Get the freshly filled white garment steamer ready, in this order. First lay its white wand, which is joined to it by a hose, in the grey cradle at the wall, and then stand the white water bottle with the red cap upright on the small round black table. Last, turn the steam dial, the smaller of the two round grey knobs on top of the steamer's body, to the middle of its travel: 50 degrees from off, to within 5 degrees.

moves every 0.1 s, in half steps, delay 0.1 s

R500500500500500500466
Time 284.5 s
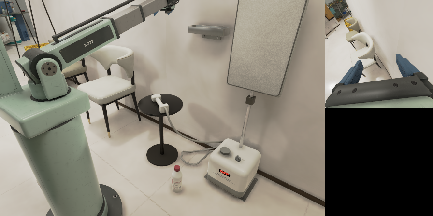C530 R496530634461550577590501544094e502508573

R499510492498500500500
R500526480494500497500
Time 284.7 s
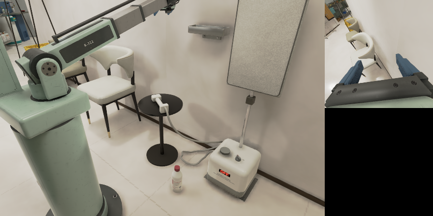C530 R496531634461551577590501544094e501509572

R500550464489502495500
R500570450485502492500
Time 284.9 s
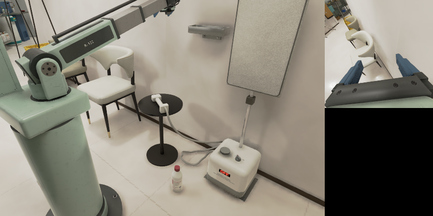C530 R496536630463554575590501544085e501511570

R497582439481502492500
R499586436479502492500
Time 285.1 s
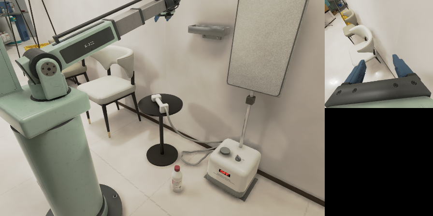C530 R496544624465560572590501543067e499516566

R499590434479502492500
R500592432479502492500
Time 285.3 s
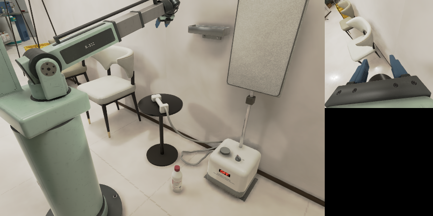C530 R496554617467566568591502542060e497521562

R500592430477502489500
R500592432477502489500
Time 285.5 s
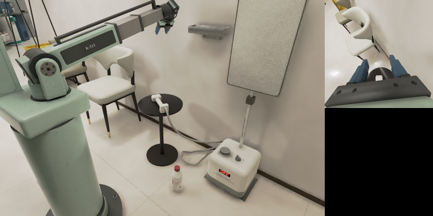C530 R496566608471574561591502541060e495527557

R500592432477504491500
R498592429477504491500
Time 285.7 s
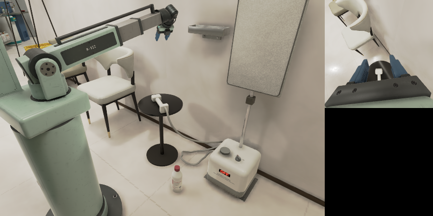C530 R496573602473578557592502540060e493533553

R500590432479502490500
R500588432479502490500
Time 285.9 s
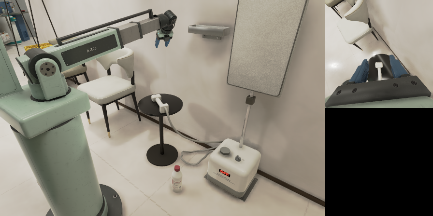C530 R496583595477583551592502539060e491539549

R499588434479502492500
R499592434477502491500
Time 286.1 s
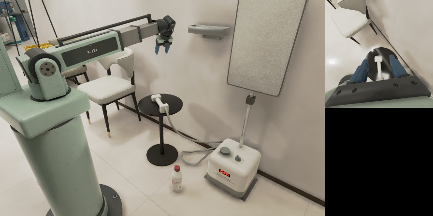C530 R496592588480587545592502538060e489545546

R501592436477502491500
R501596436477502489500
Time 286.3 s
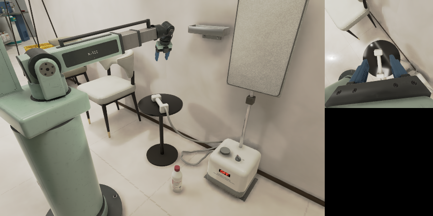C530 R496602581483591537593502538060e487551543

R501596440477502489500
R500594446477504489500
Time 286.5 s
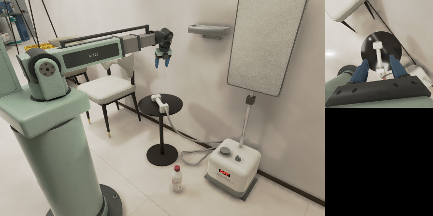C530 R496612575486594530593502537060e485558541

R500600448477504489500
R499600452477502491500
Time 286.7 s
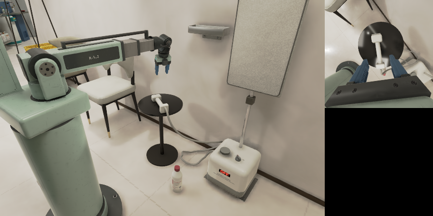C530 R496625568491597521594501535060e482566540

R501602458477502491500
R502602464477502489500
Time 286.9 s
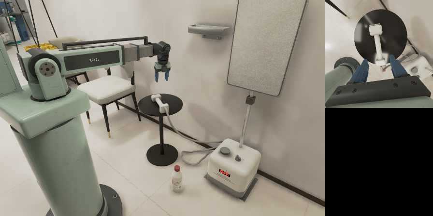C530 R496634565493599514594501534060e481574540

R501594472481502490500
R500582480483502492500
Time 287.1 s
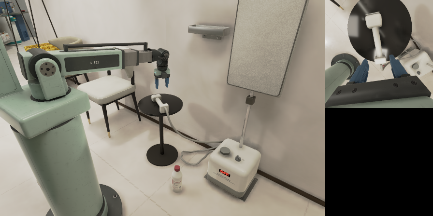C530 R496644561497600507594500534060e479583541

R501560488487502494500
R500538496490502497500
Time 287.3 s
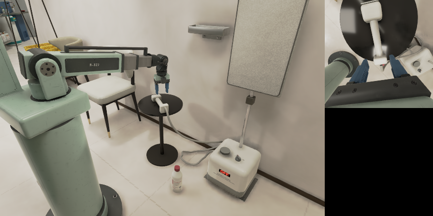C530 R496651560499600502594500533060e478588542

R500522498
R500508500
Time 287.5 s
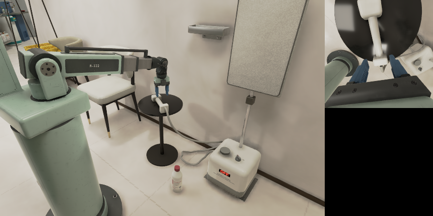C530 R496653560500600500595500533060e478591543

hold
hold
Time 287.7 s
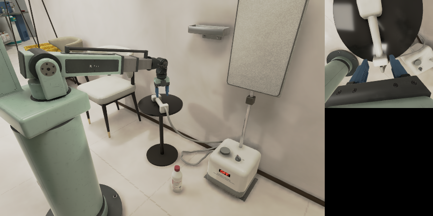C530 R496654560500600500595500533060e478591543

hold
R500518500
R500538500
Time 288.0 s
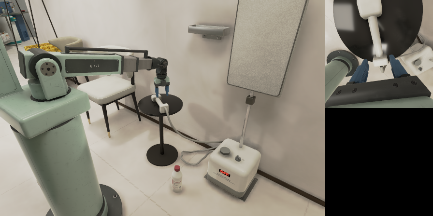C530 R496654560500600500595500533060e478592543

R500560498
R500572498500500500486
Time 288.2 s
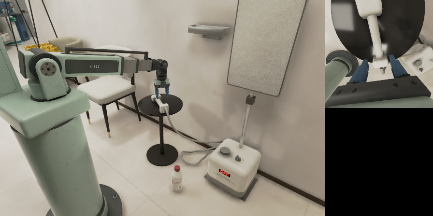C530 R496659560500600500595500533060e479597543

R500574498
R500562500
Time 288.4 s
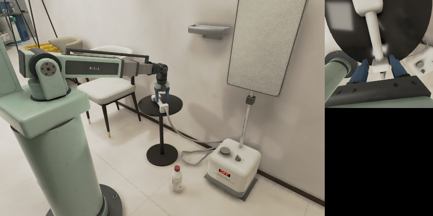C530 R496669559500600500595500533060e479604543

R500552498
R500542496
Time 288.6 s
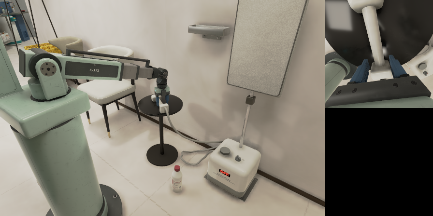C530 R496673559500600500595500533048e479609543

R503530492
R503524490
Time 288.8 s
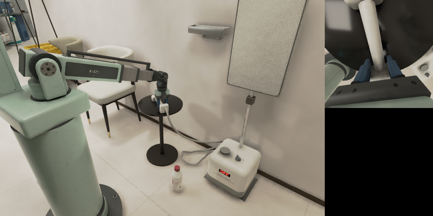C530 R496677559500600500595500533046e479612543

hold
R500504496
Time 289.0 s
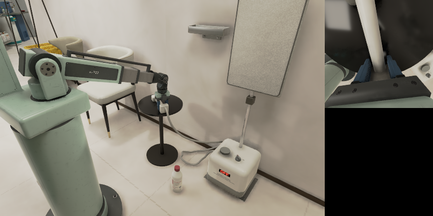C530 R496680558500600500595500533046e479613542

R500500498500500500460
R500500500500500500460
R500500500500500500460
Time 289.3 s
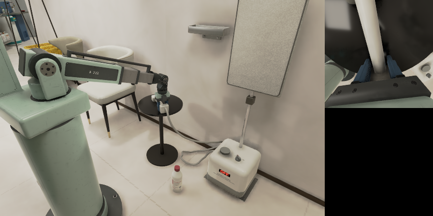C530 R496680558500600500595500533046e479613542

hold
R500500500500500500463
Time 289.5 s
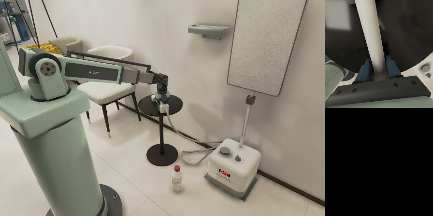C530 R496680558500600500595500533033e479613542

hold
hold
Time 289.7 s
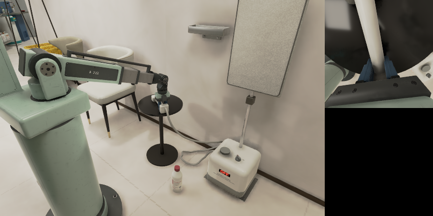C530 R497680558500600500595500533031e479613542

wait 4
R500476500
R500450500500498500500
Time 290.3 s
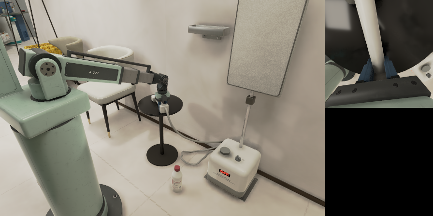C530 R497678558500600500595500533031e479612542

R504420500500496500500
R510398499500492500500
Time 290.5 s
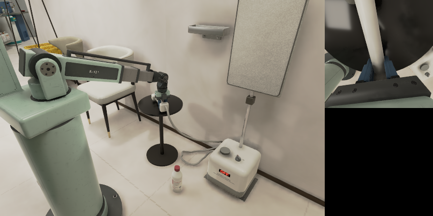C530 R497673558500600500594500534031e479606542

R521384496502490500500
R529386493502490500500
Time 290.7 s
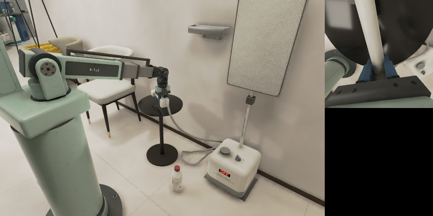C530 R498662558500600500593500537031e481596541

R537390494500490500500
R543392495500490500500
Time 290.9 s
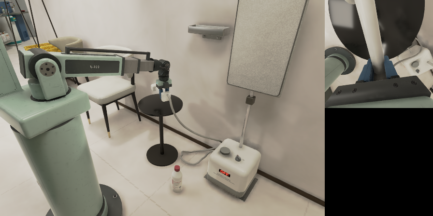C530 R502648557499600500591500541031e484586541

R545394493500490498500
R545392491500490498500
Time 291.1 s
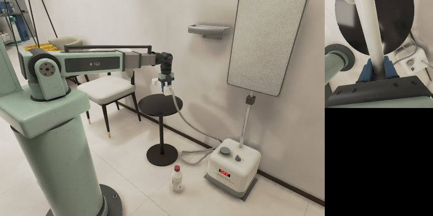C530 R506639556499600500590500544031e488577540

R543390493498490498500
R545390495498490500500
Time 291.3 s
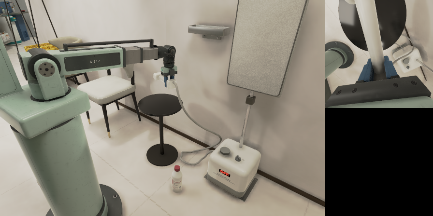C530 R511628555500600500588500548031e492567540

R545392493500490500500
R545394493500492500500
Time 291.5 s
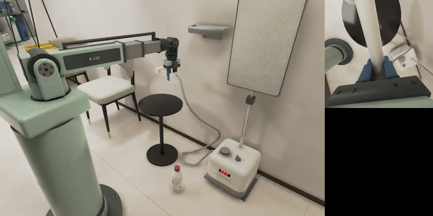C530 R515617555499600500586501551031e497557539

R543394493500492498500
R545390493500490498500
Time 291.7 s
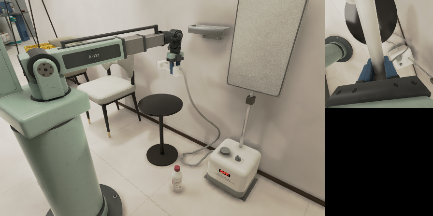C530 R521603554499600500584500555031e501548539

R543392493500490498500
R545392495498490498500
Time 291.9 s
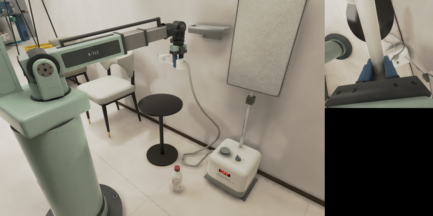C530 R525592553499600501581500558031e506538539

R547392495498490498500
R550392500498490498500
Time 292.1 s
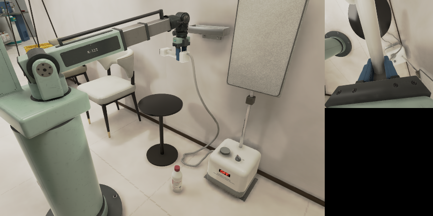C530 R529584553499600500579501561031e511528539

R552396504500490498500
R557398508500490498500
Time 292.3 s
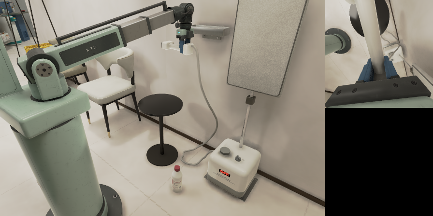C530 R536570553499600500576501565031e516519540

R563402515500490498500
R566406521498490498500
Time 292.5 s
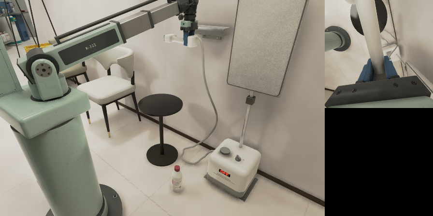C530 R540563554499600501574501567031e523510541

R569410528498490498500
R573414532498490496500
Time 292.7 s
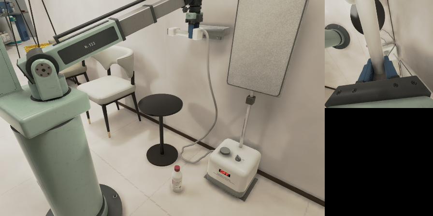C530 R547553556498600500571501570031e530501545

R567430534500490496500
R559440533500492496500
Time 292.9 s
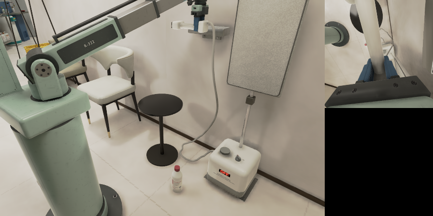C530 R556544561499600500568501574031e537495548

R543458525500496498500
R526476517498498498500
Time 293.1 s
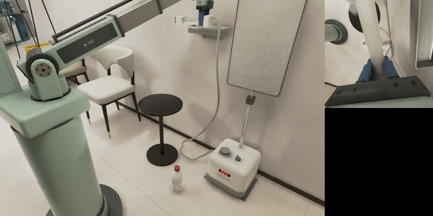C530 R561540563499600500566501575031e542491551

R513486508
R504492502500500496500
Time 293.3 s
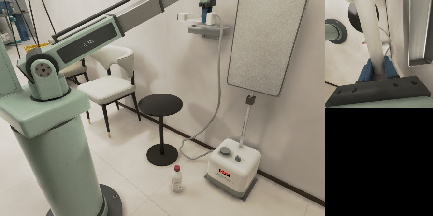C530 R563539565498600500566501575032e544490553

hold
hold
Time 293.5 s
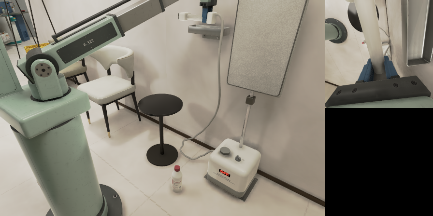C530 R563539565499600500566501575032e544490552

R500494500498500496500
hold
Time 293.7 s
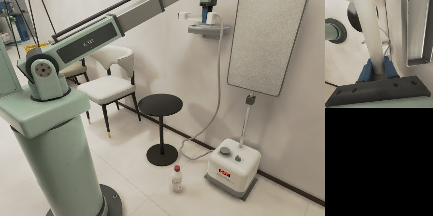C530 R563539565499600500566500575032e544490553

hold
hold
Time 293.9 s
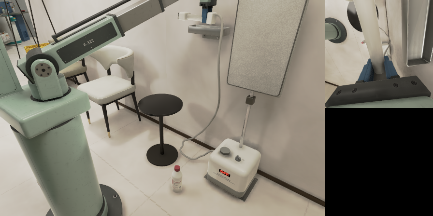C530 R563539565499600500566501575031e543490553

R515492514
R531492532
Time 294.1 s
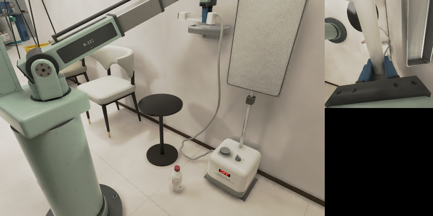C530 R564539566499600500566500575031e544490553

R550492554
R561492569500502496500
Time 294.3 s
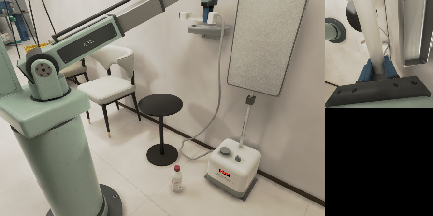C530 R567539569499600500566501575031e549489559

R570492578
R570492578
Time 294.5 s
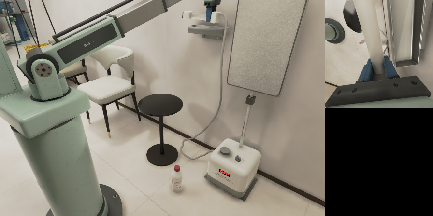C530 R574539577500600500566500575031e556489566

R563504567
R548516556
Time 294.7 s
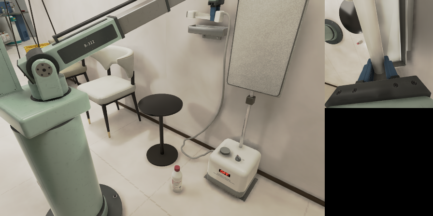C530 R581538585500600500566500575031e563489574

R528534533
R511542513
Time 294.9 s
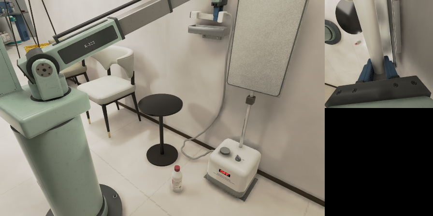C530 R586542591500600500566500575031e567492578

R502546502
R500542500
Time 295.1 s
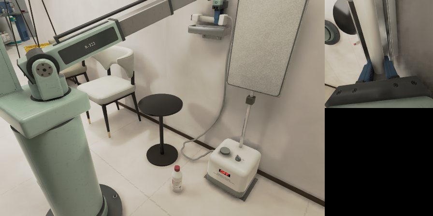C530 R586547591500600500566500575031e567498578

R500536500
R502532498
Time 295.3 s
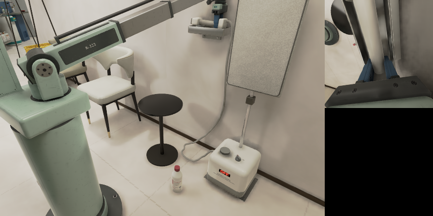C530 R586552591500600500566500575031e566502578

R502524500
R500516500
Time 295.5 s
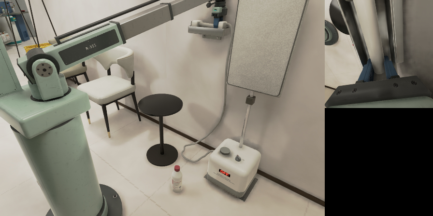C530 R586556591500600500566500575031e566505578

R500506500
R500508500500498500511
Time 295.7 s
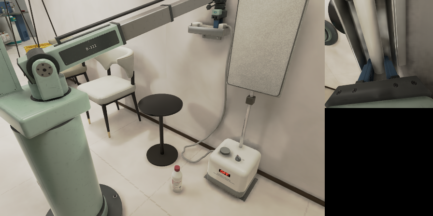C530 R586557591500600500566500575031e566506578

hold
hold
